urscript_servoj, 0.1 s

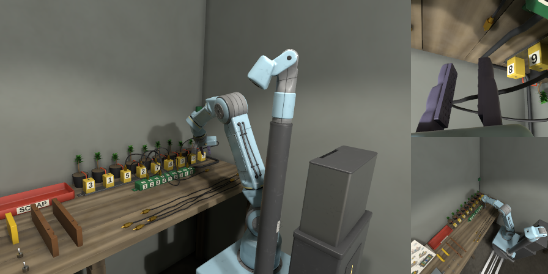R joints -25 19 -43 101 -29 61 27, 527 -145 138, 11 -42 -90, 79 58 -18, 24. Torso joints 326. Base. Camera -342 725 510, 68 -69 -23, -70 -71 5
servoj([-0.4410, 0.3292, -0.7471, 1.7701, -0.5026, 1.0605, 0.4768])
rq_move(169)
set_torso([0.326])
set_base([0.000, 0.000, 0.0000])

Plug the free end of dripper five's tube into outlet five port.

servoj([-0.3121, 0.4617, -0.7427, 1.7064, -0.3062, 1.0172, 0.6167])
set_base([0.000, 0.000, 0.0004])
